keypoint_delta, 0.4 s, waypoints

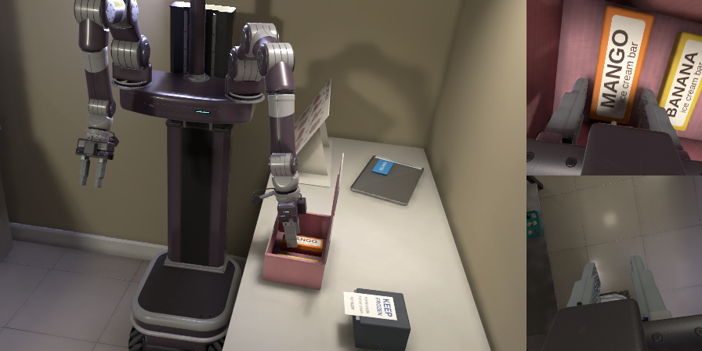R -441 763 1339, -7 87 -49, -99 0 14, 35. L 149 825 1222, 22 97 -4, -16 0 -99, 56. Base. Camera 1667, 4 46 89, 100 -8 0

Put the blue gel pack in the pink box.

R500500500500500500500500500 L496446500 B500500500
